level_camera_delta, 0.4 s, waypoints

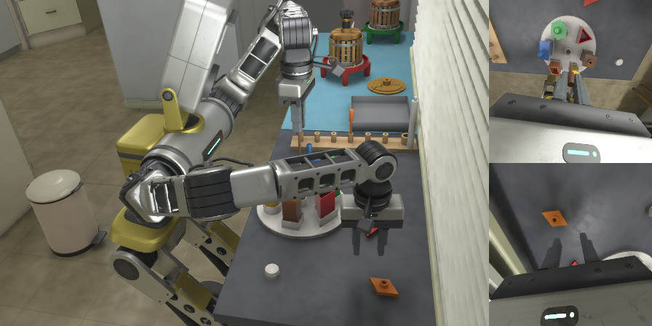R 183 676 678, 0 100 0, -99 0 13, 36. L 72 513 914, 0 100 0, -39 0 -92, 13. Base. Camera 765, -5 55 83, 100 10 0

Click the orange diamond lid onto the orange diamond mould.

R526537468500501500500 L474531440500500499497 B500500500
